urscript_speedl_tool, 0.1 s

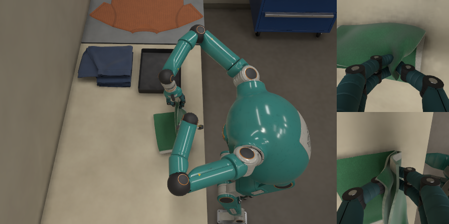R 50 1542 1150, 26 97 2, 96 -26 5, 0, tips 0 -10 146, 12 7 148, -12 8 148. L 65 1546 976, -12 94 31, 1 32 -95, 0, tips 0 10 146, 12 -7 147, -12 -7 147. Base. Camera 1651, 0 81 58, 100 0 0

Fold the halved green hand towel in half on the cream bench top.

speedl(in_tool([-0.005, -0.091, 0.039, -0.35, 0.06, -0.07]), a=5) # right
rq_move(255) # right
set_thumb([0.000, 0.000, 0.000]) # right
set_index([0.000, 0.000, 0.000]) # right
set_middle([0.000, 0.000, 0.000]) # right
speedl(in_tool([-0.051, 0.023, 0.055, 0.01, 0.06, -0.10]), a=5) # left
rq_move(255) # left
set_thumb([0.000, 0.000, 0.000]) # left
set_index([0.000, 0.000, 0.000]) # left
set_middle([0.000, 0.000, 0.000]) # left
set_base([0.000, 0.000, 0.00])
